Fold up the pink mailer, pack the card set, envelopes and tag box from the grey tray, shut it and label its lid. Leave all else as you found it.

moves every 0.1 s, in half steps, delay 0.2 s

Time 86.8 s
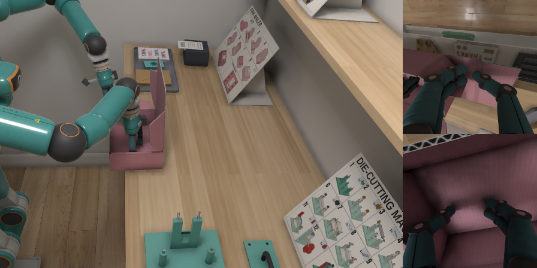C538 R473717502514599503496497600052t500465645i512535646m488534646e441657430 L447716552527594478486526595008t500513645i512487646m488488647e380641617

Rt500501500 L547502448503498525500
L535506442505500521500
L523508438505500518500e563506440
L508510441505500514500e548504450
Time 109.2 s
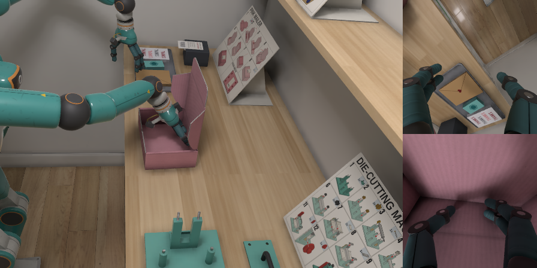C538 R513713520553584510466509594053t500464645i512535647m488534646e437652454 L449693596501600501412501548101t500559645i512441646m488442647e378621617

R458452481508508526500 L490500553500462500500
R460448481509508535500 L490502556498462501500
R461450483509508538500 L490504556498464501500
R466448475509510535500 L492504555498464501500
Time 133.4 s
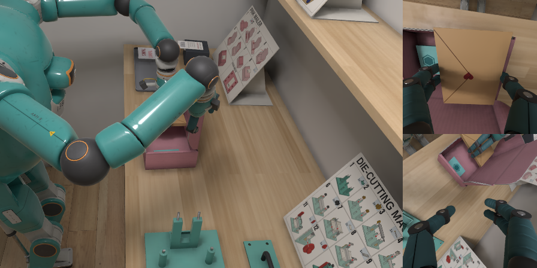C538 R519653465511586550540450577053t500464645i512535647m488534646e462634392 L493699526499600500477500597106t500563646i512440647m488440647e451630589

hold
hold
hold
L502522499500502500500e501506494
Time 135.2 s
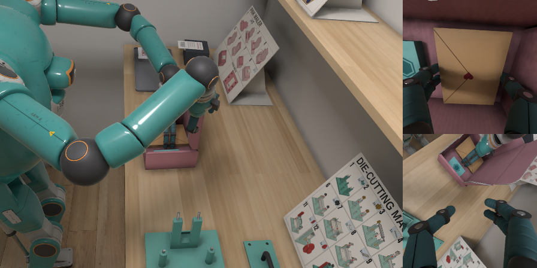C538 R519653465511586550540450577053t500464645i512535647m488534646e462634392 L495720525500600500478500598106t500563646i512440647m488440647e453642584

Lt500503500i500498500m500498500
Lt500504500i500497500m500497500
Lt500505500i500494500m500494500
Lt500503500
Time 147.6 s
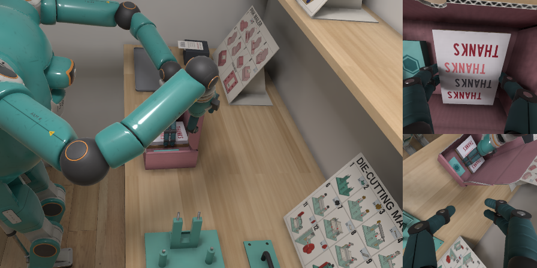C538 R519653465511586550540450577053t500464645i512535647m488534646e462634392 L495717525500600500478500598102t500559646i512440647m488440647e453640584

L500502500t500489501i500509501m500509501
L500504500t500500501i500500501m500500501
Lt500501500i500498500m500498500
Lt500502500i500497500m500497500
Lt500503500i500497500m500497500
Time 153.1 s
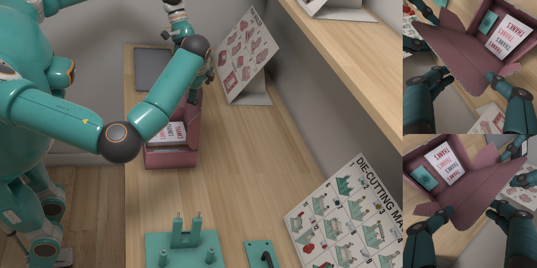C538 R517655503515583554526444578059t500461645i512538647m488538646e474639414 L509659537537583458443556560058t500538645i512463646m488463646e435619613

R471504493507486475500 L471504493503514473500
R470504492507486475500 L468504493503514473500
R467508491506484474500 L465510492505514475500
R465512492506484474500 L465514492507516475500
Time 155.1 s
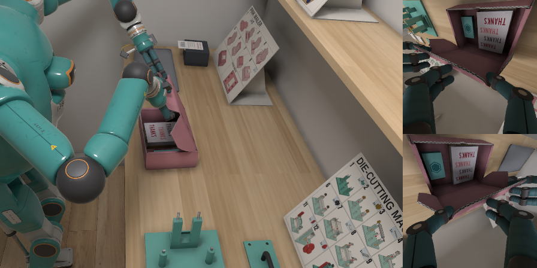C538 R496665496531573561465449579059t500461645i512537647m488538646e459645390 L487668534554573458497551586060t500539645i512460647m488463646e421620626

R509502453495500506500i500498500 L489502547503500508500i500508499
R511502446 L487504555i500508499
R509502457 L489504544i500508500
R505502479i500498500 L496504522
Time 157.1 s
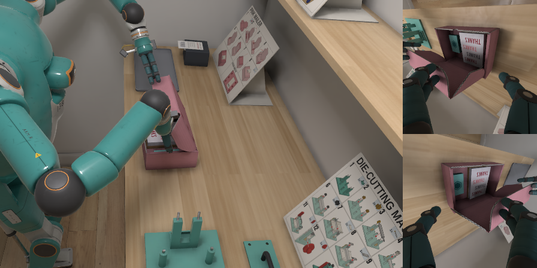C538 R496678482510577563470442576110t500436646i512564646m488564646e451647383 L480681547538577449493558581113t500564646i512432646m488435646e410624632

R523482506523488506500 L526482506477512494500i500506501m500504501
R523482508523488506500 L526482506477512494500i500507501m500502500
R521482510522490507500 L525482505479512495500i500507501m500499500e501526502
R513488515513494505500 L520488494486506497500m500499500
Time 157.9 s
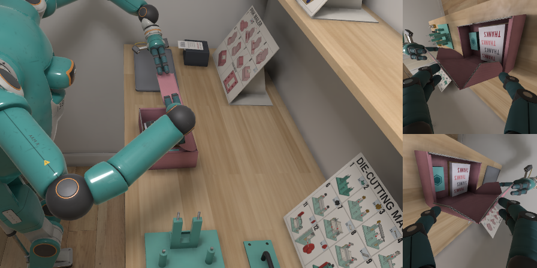C538 R502672487496560580467423555108t500436646i512560647m488562646e454656387 L489675545532560427505576564108t500564646i512439646m488438647e410632633

R497500524499502503500 L509500474498498501500i500501501
R497498524 L509500474
R498496526500502500500t500502499 L511500473501498502500
R498498526501502502500 L511498473i500501500
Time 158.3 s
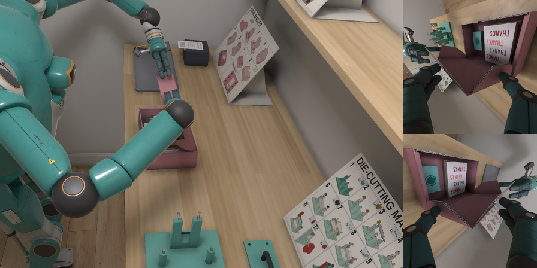C538 R502672491496559580469423556109t500436646i512561647m488562646e456656390 L491675540533559426503577564107t500564646i512440647m488438647e414632631

R496502522500500500500t500503500 L507500475t500499500i500501500
R485512510500492490500 L492514481503508491500t500498500e507498495
R473524499501482480500t500503501 L476526490509518482500i500501500e497506502
R468532493500478476500 L468532493514522478500i500501500e492510506
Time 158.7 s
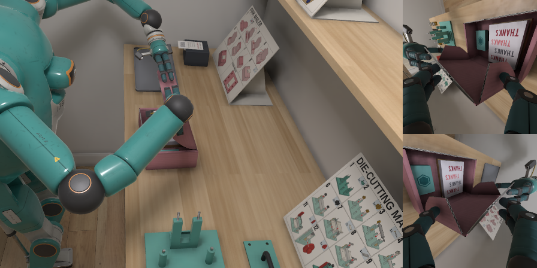C538 R501672497497560580469423556110t500435644i512561647m488562646e458656393 L492675534533560427503577564109t500565645i512439647m488438647e419632628

R470534492496478473500t500503501 L469536494516520477500i500501500
R473532492494480470500 L472534495518518477500t500499500
R474534494491484470500t500502501 L471536496522516480500i500502501
R474532494488488472500 L472534495525512480500i500503501
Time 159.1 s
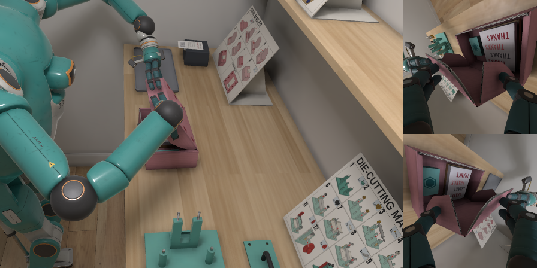C538 R494678495496562578447432551108t500437645i512562647m488562646e455659390 L486682533532562428525568569108t500563645i512437646m488438647e417633629

R475530495485490471500t500502501 L475534495527508479500
R478532496484494470500 L476534497527506479500i500504501
R479534498484496470500 L477534499528504481500i500505501
R479534498482498471500 L481536496531500481500
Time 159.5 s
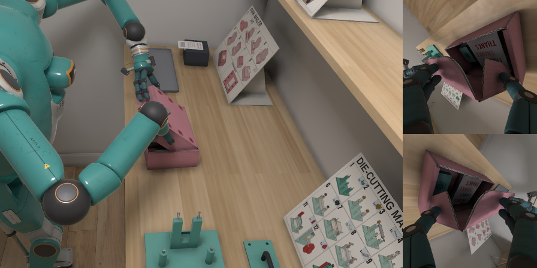C538 R489686494504569572430451551108t500437646i512562647m488562646e452659387 L480689532536569438540549578109t500563645i512436646m488438647e418631629

R482536498480500470500 L485538496531498481500
R483538497480502470500t500499500 L488538496532498483500i500505501
R484534499482504474500 L487532499530496484500
R489510488490504485500 L486510507518498490500i500505502
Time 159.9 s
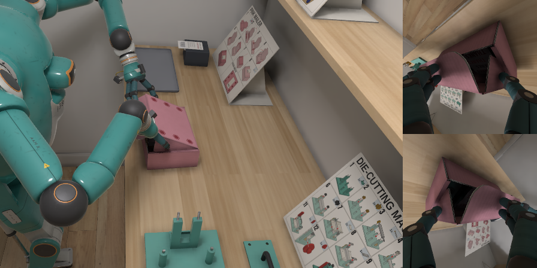C538 R485694493521576562421476556107t500438646i512562647m488562646e451659386 L476697532546576453545525586108t500563645i512437646m488438647e421635627

R493484476495502496500 L483488521506500498500t500501500i500506502
R492464460497500507500 L475466534500500507500t500501500
R486452449496498515500 L465452541497500514500
R486446441496500519500 L460444545495500518500i500502500
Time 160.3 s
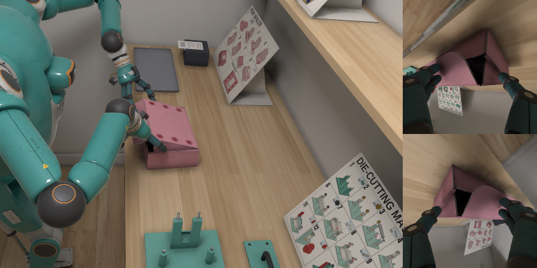C538 R483694489528578556420487559108t500437646i512562647m488562646e450659385 L473698535550578462545514588107t500563645i512440647m488438647e422637626

R486446444496500519500 L461446542496500519500i500500499
R491466465497500514500 L475466524497500514500i500498499
R498488490 Li500496499
L501500502
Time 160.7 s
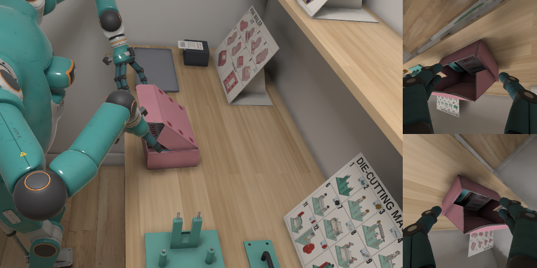C538 R480683477518582554422479559108t500437646i512562647m488562646e444644376 L464686544540582460542521588106t500564645i512442647m488438647e410624632

hold
hold
R504486495492486498500 L496500522497492507500t500495500i500504500m500504500
R509474489483474497500 L494500548495484513500t500487500i500512500m500512500e457478512
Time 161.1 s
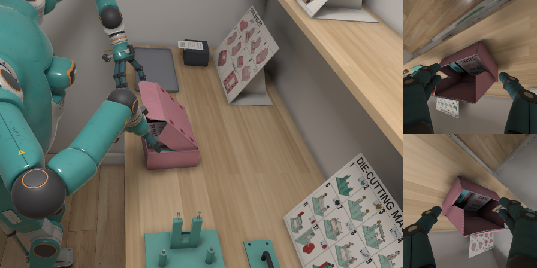C538 R480683477517583554423478559108t500437646i512562647m488562646e444642376 L464686544539583460542523588108t500563645i512439647m488438647e408622633

R512468489481468496500 L497500558494480516500m500512500
R510470490479468498500 L500502556495478518500t500492500i500511500m500512500
R509470489479468498500 L511506551495480518500t500496500i500512500m500512500
R511472488479468498500 L526512545495480518500t500496500i500512500m500512500
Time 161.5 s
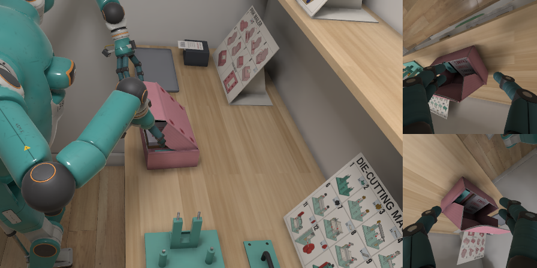C538 R481677475510588546412485546108t500437646i512562647m488562646e448640379 L463686554536585462529529591086t500552645i512449647m488449647e401619635

R511472488479470498500 L541516538495480518500t500494500i500512500m500512500
R510472490481470496500 L552520530495480518500t500492500i500510500m500510500
R510474498481468496500 L560522527495480518500t500491500i500505500m500505500
R511478505479468498500 L563522524495482518500t500491500i500504500m500504500
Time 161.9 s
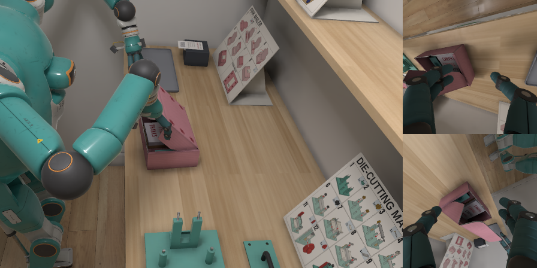C538 R483671472502594533404493526108t500437646i512562647m488562646e455637385 L469689563530588463511535593066t500546646i512463647m488463647e399619636

R510486518479468498500 L565524520494484516500t500498500
R511492526481470496500 L567526517495484513500t500492499i500509499m500509499e551518479
R511494534481470496500e542486564 L570528513495486511500t500495500i500501500m500501500
R508496540481470496500e538474566 L573528508497488509500t500498500
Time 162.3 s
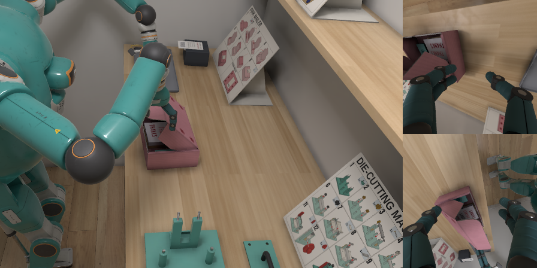C538 R485667473498598518400498503108t500437646i512562647m488562646e463635394 L483694568523590463494539592053t500538646i512468647m488468647e409623633

R505502553483474497500e535464568 L572532502498490508500t500499500
R499512566486478497500e533464572 L570534495499494506500t500499500
R492516583491484497500e532480585 L571532490499496503500
R487522594494490499500e530500593 L570530485
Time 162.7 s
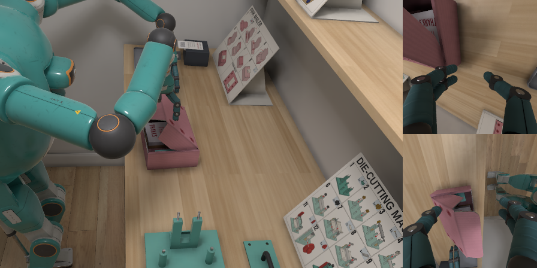C538 R487667483498600504402498482108t500437646i512562647m488562646e472630408 L498701569519591463483540590048t500534645i512469647m488469647e422629626

R486532600497496499500e526512597 L570532481
R487536594499498498500 L564532480
R492522559 L540518487
R496508519
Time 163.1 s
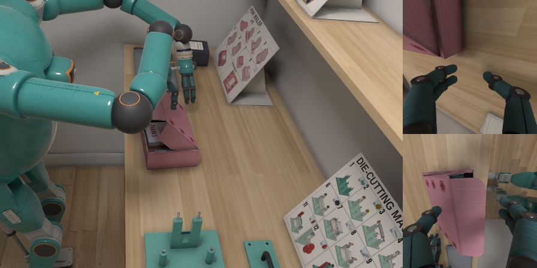C538 R485673503498600499403498476108t500437646i512562647m488562646e478629428 L513708565518591462482541590047t500533645i512469647m488469647e434636616

L500500500
hold
hold
hold
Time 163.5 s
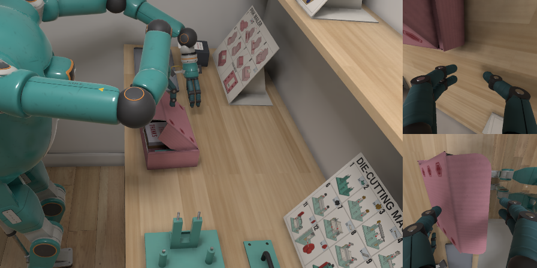C538 R484675508499600500403499476108t500437646i512562647m488562646e479630435 L517709564519591463482540590047t500533645i512469647m488469647e438638611

L501500502
L501500502
hold
hold
R502510499 L504506463
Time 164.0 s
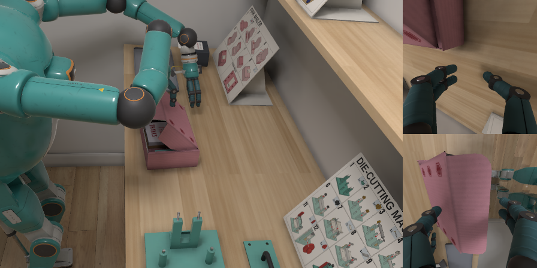C538 R484675508499600500403499476108t500437646i512562647m488562646e479630435 L517709565519591463482540590047t500533645i512469647m488469647e438638611

R502522499 L509510425
R502526499 L512512409
R500524500 L513510410
R496522501 L512508412e533502446
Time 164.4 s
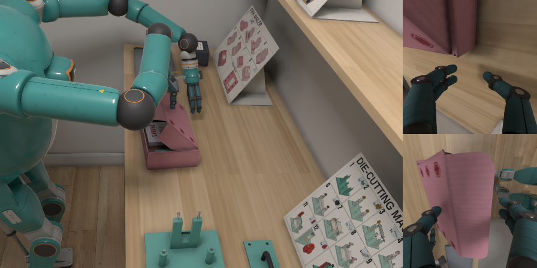C538 R484678508499600500403499476108t500437646i512562647m488562646e479632435 L518711555519591463482540590047t500533645i512469647m488469647e440639608

R490522500 L510506416e531498447
R488524496t500500499 L501504431e521498464
R489526495499502498500 L489504452e510498483
R506524501501502494500 L491500477
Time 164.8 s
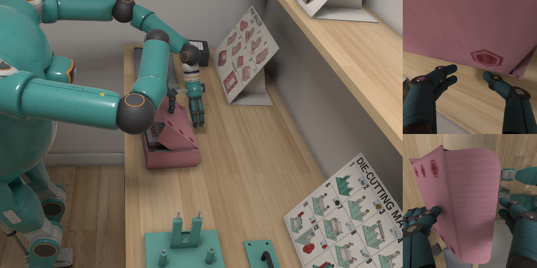C538 R483683508499600500403499476109t500436646i512562647m488562646e479634434 L520713536519591463482540590047t500533645i512469647m488469647e447640597

R519526506503500491500 L497498492
R523530506505500482500 Li500499500
R523530506506500477500t500501501
R528528505505500482500
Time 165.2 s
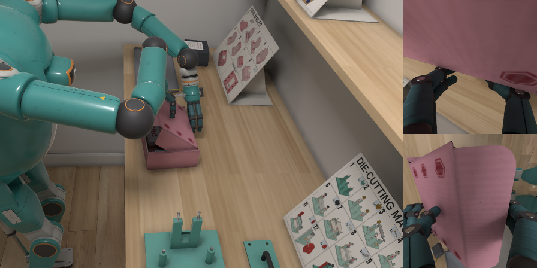C538 R485688508505600501403505476109t500436645i512562647m488562646e479637433 L519713532519591463482540590047t500533645i512469647m488469647e449640594

R533524506504500488500t500502501i500499500
R539518507502500489500t500503501
R539510507502500489500t500504501i500498500m500498501
R535502508504500488500i500497501
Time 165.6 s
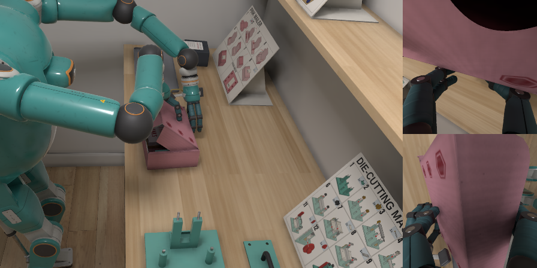C538 R491693510518598505405519476112t500435645i512564646m488563646e479639432 L519713532519591463482540590047t500533645i512469647m488469647e449640594

R529494507504500485500t500501500
R525490505504500481500t500499500i500497501m500497501
R518488505503500483500 Li500498500
R493492500499502503500i500497501m500496501
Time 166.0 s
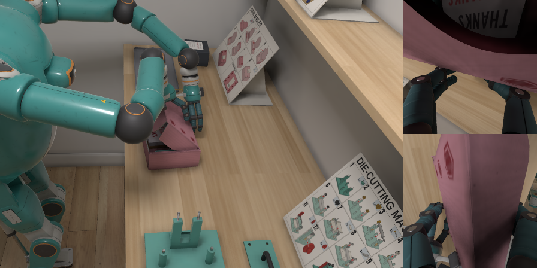C538 R498693511528596507407529477108t500438646i512563646m488564646e479640433 L519713532518591463481540590047t500533645i512469647m488469647e449640594

R468494493496502522500
R450488488495500525500
R445478487495500518500i500498500
R453464489496500512500i500499500
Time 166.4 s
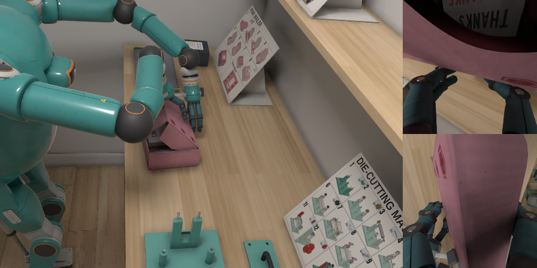C538 R494692510523597506406524477107t500437646i512561647m488561647e479639432 L519713532518591463482540590047t500533645i512469647m488469647e449640594

R467452491498500508500t500501500i500501500m500501500
R489440498 Li500501500
R504438502499500503500
R508458502
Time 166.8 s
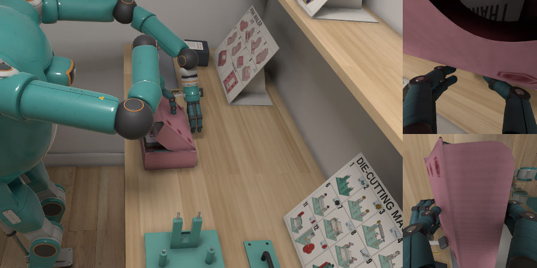C538 R485684508516599504404517476107t500437646i512561647m488561647e479636431 L519713531519591463482540590048t500533645i512467647m488469647e449640594

Ri500501500
hold
hold
hold
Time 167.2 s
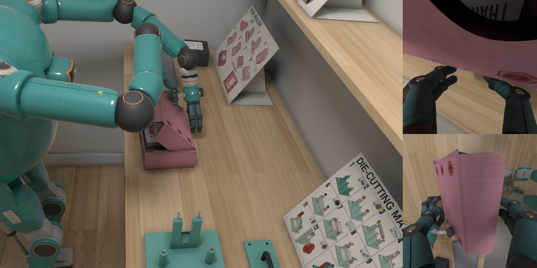C538 R486676508515599504404516476108t500437646i512561647m488561647e479631432 L519713532519591463482540590047t500533645i512468647m488469647e449640594

hold
hold
hold
L499500498
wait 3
R492520498497502507500 L498500501499502506500
R484540494496504512500e500516500 L497500499496502512500
R478550493498504511500 L496502498496502515500
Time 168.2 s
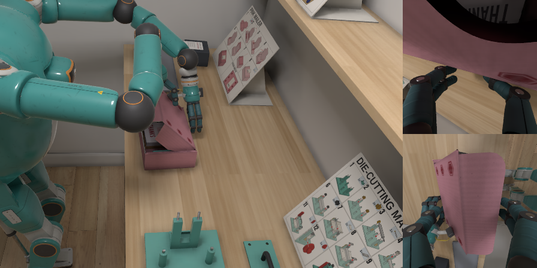C538 R486677508515599504404515476108t500437646i512562647m488561647e479631432 L519713531519591463482540590047t500533645i512468647m488469647e449640594

R479546495499502506500 L496500498496502512500
R497536499
R517526503 L499502498
R523526506502500492500t500501500
